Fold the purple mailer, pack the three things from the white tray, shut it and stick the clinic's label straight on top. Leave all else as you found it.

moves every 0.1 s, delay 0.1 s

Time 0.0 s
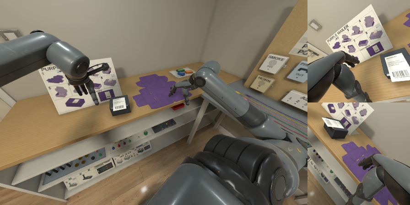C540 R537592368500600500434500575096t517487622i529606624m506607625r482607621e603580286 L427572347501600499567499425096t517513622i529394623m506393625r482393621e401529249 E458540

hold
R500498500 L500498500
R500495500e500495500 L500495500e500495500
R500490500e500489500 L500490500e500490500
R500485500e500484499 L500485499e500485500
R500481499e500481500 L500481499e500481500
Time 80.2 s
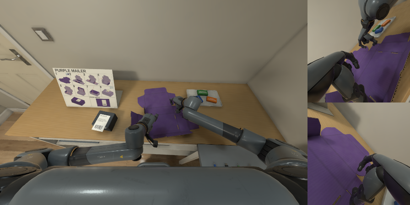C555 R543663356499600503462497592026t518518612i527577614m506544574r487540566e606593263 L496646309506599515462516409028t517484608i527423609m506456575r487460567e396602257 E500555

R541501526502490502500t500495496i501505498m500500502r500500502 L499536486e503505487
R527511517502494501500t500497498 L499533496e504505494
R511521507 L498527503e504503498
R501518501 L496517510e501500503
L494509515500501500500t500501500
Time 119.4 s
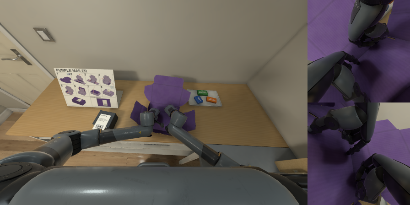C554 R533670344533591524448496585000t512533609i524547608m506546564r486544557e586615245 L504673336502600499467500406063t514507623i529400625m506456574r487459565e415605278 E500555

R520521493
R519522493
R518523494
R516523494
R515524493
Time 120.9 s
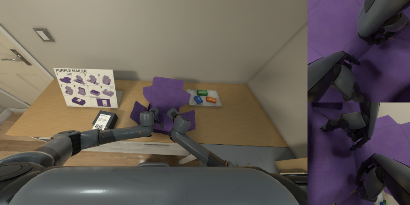C554 R536668336534590526448495585000t511535610i524546608m506545563r486543556e589613237 L504672336501600500467500406063t514508622i528400625m506456574r487459565e414605277 E500555

R505503500496494502500t508518489i499490491
R509503500495486502500t508517489i499491492
R513503501494478502500t508516490i499491493
R515502502494474502500
R516501505495473502500t508515491i500492495
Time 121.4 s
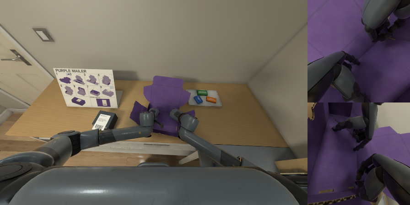C555 R540667335526592529428499569000t511535610i524547606m506545563r486543556e600606239 L503672336502600500467501406063t514508622i528401625m506456574r487459565e414605277 E500555

R516499508497474501500
R515498510498475500500
R514498513499478500500
R515498515499483500500t505514493
R511501511499491500500
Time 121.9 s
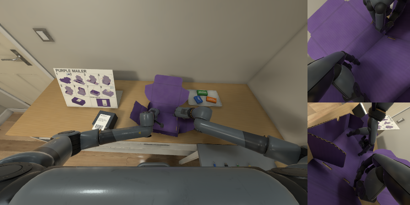C555 R546664338511593536405499531000t514535609i524549608m506545563r486543556e617582255 L503673336502600500467501406063t514508622i528401625m506456574r487459565e414605277 E500555

R506504507
hold
hold
R502506501498500498500t503511495i499492496
R503507499498501498500t501504499i500497499
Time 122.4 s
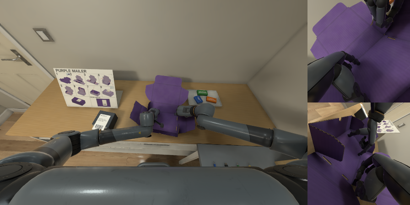C555 R548663339509593536404499527000t514534609i524549607m506545563r486543556e619576260 L503673336502600500467501406063t514508622i528401625m506456574r487459565e414605277 E500555

R503507500t500499500i500501500
R502506502
R501503509t500498499i500502500
R501501516500499500500t500498499i500503500
R501500519500499501500t501495499i501508500m500499502r500499502
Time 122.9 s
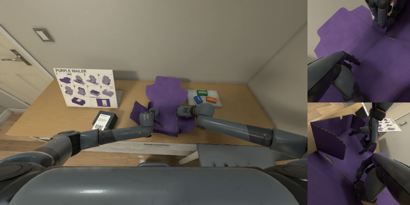C555 R548664339511593535404501528000t514532609i524551608m506545563r486543556e619576260 L503672336502600500467501406063t514508622i528401625m506456574r487459565e413605277 E500555

R501500518t502496499i501510501m500499505r500499505
R501500512t503499499m500500506r500499505
R501501507500500500500t502502500m500500506r500499505
Rt501502500m500500506r500499505
Ri500501500m500499505r500499504
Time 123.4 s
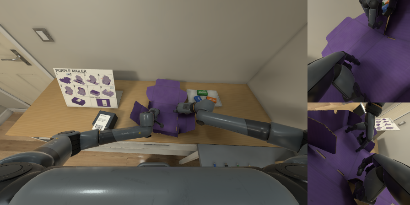C555 R549663344510593535404500527006t516530608i525561609m506544570r487541562e618574265 L503672336502600500467501406063t514508622i528401625m506456574r487459565e414605276 E500555

Rr500499503
hold
R500503503r500500501
R500504503
hold
hold
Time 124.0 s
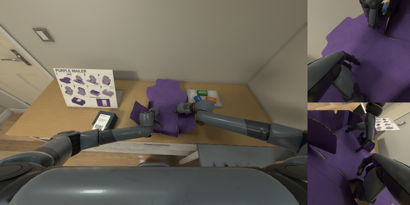C555 R549663344510593535404500527006t517530608i525562609m506543574r487540566e618574265 L503672336502600500467501406063t514508622i528401625m506456574r487459565e414605276 E500555

hold
R501500516500499501500t501505499i500495500
R501497526501499502500
R501498521i500495500
R500501509500500501500t500498500i500495500
